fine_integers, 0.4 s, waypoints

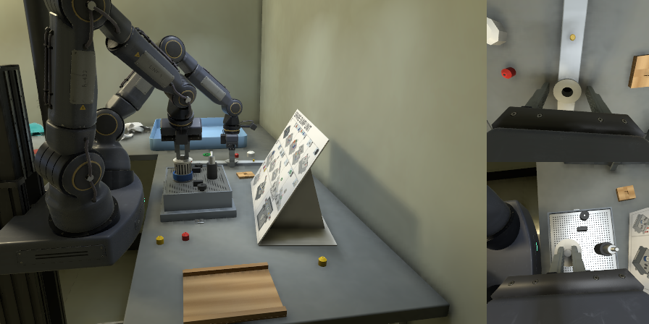R 302 36 153, 0 45 -89, 100 1 0, 14. L 497 381 16, 0 0 -100, -11 -99 0, 72. Base. Camera 309 -995 451, 16 94 -30, 99 -17 1
30187,3565,15251,-19505,-19654,-4693,1395,49656,38147,1560,31355,-1738,-23,7217,0,0,0

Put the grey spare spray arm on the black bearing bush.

30151,3513,11664,-19508,-19646,-4696,0,49670,38177,1494,31346,-1729,-28,1273,-11,-12,1
